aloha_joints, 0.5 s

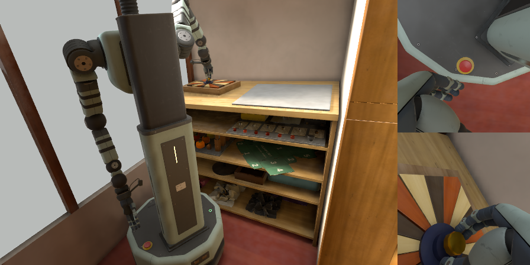R joints 138 21 -47 115 -14 16 7, 380 -548 879, -1 -1 -100, 66 -75 0, 35, tips 12 15 105, 20 63 106, 5 64 106, -8 34 55. L joints 25 3 6 56 4 1 -6, -78 202 419, -92 0 -39, -39 -1 92, 81, tips 13 10 103, 18 -89 104, 3 -90 105, -11 -90 102. Torso joints 690. Base. Camera -874 279 1144, 80 -45 -40, -53 -84 -10
[0.443, 0.051, 0.109, 0.984, 0.065, 0.015, -0.097, 1.00, 0.013, 0.010, 0.103, 0.018, -0.089, 0.104, 0.003, -0.090, 0.105, -0.011, -0.090, 0.102, 2.414, 0.363, -0.821, 2.011, -0.238, 0.277, 0.124, 0.44, 0.012, 0.015, 0.105, 0.020, 0.063, 0.106, 0.005, 0.064, 0.106, -0.008, 0.034, 0.055, 0.690, 0.000, 0.000, 0.000]

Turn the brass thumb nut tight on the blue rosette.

[0.444, 0.051, 0.109, 0.983, 0.064, 0.013, -0.098, 1.00, 0.013, 0.010, 0.103, 0.018, -0.089, 0.104, 0.003, -0.089, 0.105, -0.011, -0.090, 0.102, 2.416, 0.721, -0.997, 1.597, -0.959, -0.246, -0.940, 0.44, 0.012, 0.016, 0.105, 0.020, 0.064, 0.106, 0.005, 0.064, 0.106, -0.008, 0.034, 0.055, 0.690, 0.000, 0.000, 0.000]
